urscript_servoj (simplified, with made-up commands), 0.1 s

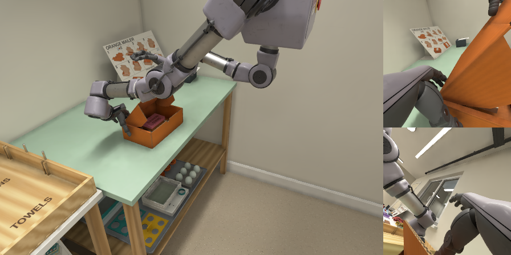R joints -1 -7 107 85 -59 -73, 485 9 1019, 42 78 -46, 30 36 88, 96, tips 14 -31 112, 28 124 113, 5 124 113, -18 124 110, -43 117 92. L joints 37 -4 39 47 -71 -59, 550 71 801, -27 -32 -91, -59 80 -10, 90, tips 15 6 124, 25 -99 125, 5 -99 125, -15 -99 122, -39 -97 106. Torso joints 624. Base. Camera -143 859 1430, 38 -76 -53, -90 -44 -1
right: servoj([-0.0206, -0.1171, 1.8590, 1.4838, -1.0300, -1.2701])
right: rq_move(0)
right: set_thumb([0.014, -0.031, 0.112])
right: set_index([0.028, 0.124, 0.113])
right: set_middle([0.005, 0.124, 0.113])
right: set_ring([-0.018, 0.124, 0.110])
right: set_little([-0.043, 0.117, 0.092])
left: servoj([0.6450, -0.0656, 0.6885, 0.8248, -1.2420, -1.0279])
left: rq_move(16)
left: set_thumb([0.015, 0.006, 0.124])
left: set_index([0.025, -0.099, 0.125])
left: set_middle([0.005, -0.099, 0.125])
left: set_ring([-0.015, -0.099, 0.122])
left: set_little([-0.039, -0.097, 0.106])
set_torso([0.624])
set_base([0.000, 0.000, 0.0000])

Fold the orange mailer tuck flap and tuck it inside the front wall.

right: servoj([-0.1228, -0.1356, 1.9094, 1.5029, -1.0538, -1.3288])
right: set_thumb([0.015, -0.031, 0.112])
right: set_ring([-0.018, 0.125, 0.110])
right: set_little([-0.044, 0.118, 0.090])
left: servoj([0.6406, -0.0653, 0.6957, 0.8246, -1.2432, -1.0263])
left: set_thumb([0.015, 0.005, 0.124])
left: set_index([0.026, -0.099, 0.125])
left: set_ring([-0.015, -0.100, 0.122])
left: set_little([-0.038, -0.097, 0.106])
set_base([0.000, 0.000, 0.0003])
